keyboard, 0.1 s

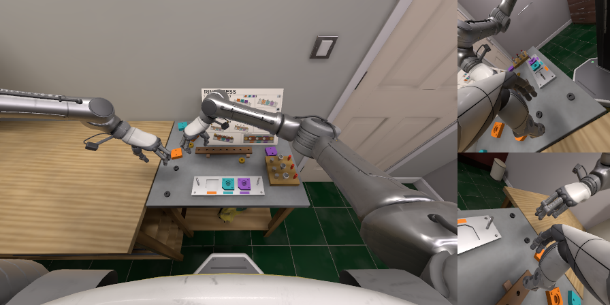R -141 512 461, -4 99 9, -91 0 -41, 61, tips 12 12 134, 26 90 136, 7 89 135, -11 43 71. L -290 485 365, 0 100 1, -100 0 1, 61, tips 12 -12 134, 26 -90 135, 7 -89 135, -11 -44 71. Base. Head 0 50. Camera 607, 0 77 64, 100 0 0

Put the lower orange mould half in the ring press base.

R> a13 w13 e4
